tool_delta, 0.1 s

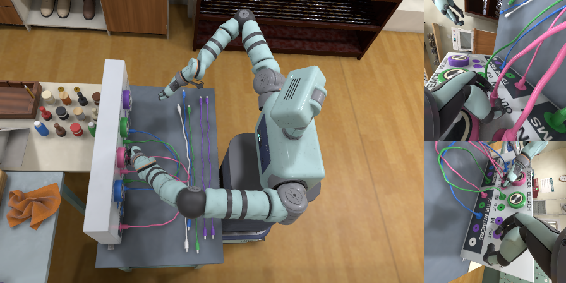R -70 1161 773, -46 82 34, -59 0 -81, 14, tips 14 21 91, 14 59 91, 5 36 62. L -196 1221 483, -57 82 -3, 5 0 -100, 3, tips 15 -28 90, 15 -49 91, 5 -38 53. Base. Camera 1382, 11 90 43, 99 -12 0

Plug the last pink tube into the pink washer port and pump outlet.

R500500500t500500500i500500500m500500500 L496501503500500500497t501489495i502510495m500500500 B500500500
